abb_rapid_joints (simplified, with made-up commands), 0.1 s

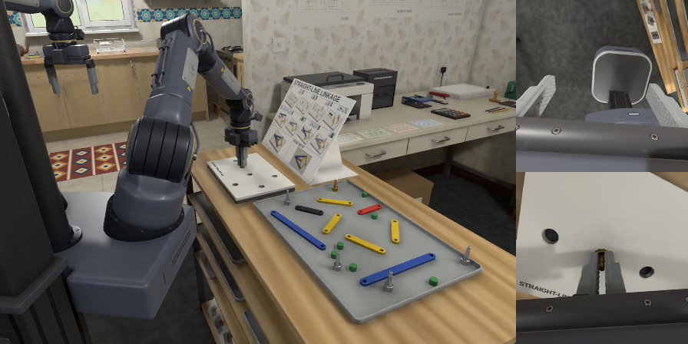R joints -18 62 -44 77 23 50 9, 567 -258 43, 0 0 -100, -50 -87 0, 7. L joints -16 9 0 97 -20 80 21, 402 192 326, 0 0 -100, 0 -100 0, 110. Torso joints 557. Base. Camera -544 -484 536, 89 14 -42, 14 -99 -2
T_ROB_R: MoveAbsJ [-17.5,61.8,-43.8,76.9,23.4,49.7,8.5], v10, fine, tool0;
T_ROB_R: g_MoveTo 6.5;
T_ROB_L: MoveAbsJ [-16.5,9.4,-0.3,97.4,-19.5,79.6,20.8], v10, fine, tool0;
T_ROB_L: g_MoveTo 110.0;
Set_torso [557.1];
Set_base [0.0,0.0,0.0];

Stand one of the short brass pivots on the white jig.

T_ROB_R: MoveAbsJ [-17.4,62.0,-43.7,76.9,23.5,49.5,8.5], v10, fine, tool0;
T_ROB_R: g_MoveTo 17.5;
Set_base [0.0,-0.3,0.0];
